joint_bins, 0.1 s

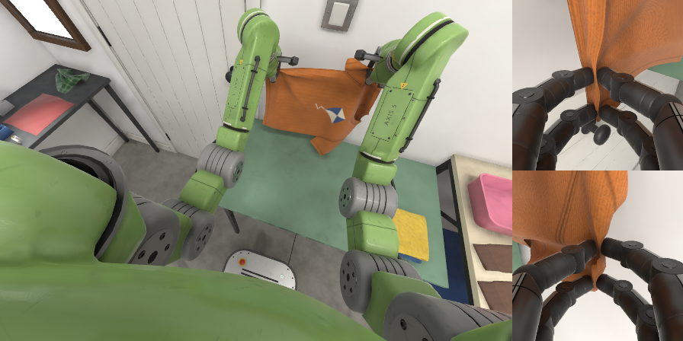R joints -6 24 47 77 135 120 142, 708 -154 1220, 77 0 -64, 64 0 77, 0, tips 18 -6 147, 18 9 147, -18 5 148, -18 -11 147. L joints -5 18 56 62 35 -116 42, 710 159 1157, 67 0 -74, -74 -1 -67, 0, tips 20 6 147, 18 -10 148, -18 -7 148, -18 9 147. Torso joints 734. Base. Camera 98 20 1563, 46 15 -87, 30 -95 0

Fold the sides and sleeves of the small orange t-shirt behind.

127 123 130 132 125 131 128 0 128 128 128 128 128 128 128 128 128 128 128 128 128 121 130 133 128 128 128 0 128 128 128 128 128 128 128 128 128 128 128 128 128 128 128 128
